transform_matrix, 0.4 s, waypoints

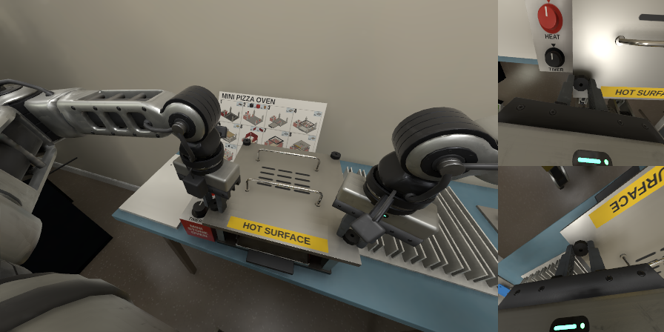R 324 -104 1036, 1 0 -100, 29 96 0, 25. L 298 175 1036, 1 0 -100, -10 -100 0, 26. Base. Head 20 42. Camera 119 29 1345, 70 26 -67, 35 -94 0
right matrix: -0.958 0.287 0.007 0.324 0.287 0.958 -0.002 -0.104 -0.007 0.000 -1.000 1.036; gripper: 0.025
left matrix: 0.995 -0.097 0.008 0.298 -0.097 -0.995 -0.002 0.175 0.008 0.001 -1.000 1.036; gripper: 0.026
base: 0.000 0.000 0.000
head: 0.354 0.733

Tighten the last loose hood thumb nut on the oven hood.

right matrix: -0.390 0.921 0.003 0.322 0.921 0.390 0.005 -0.105 0.003 0.005 -1.000 1.035; gripper: 0.000
left matrix: 0.550 -0.835 0.005 0.297 -0.835 -0.550 0.000 0.175 0.003 -0.004 -1.000 1.035; gripper: 0.000
head: 0.352 0.733
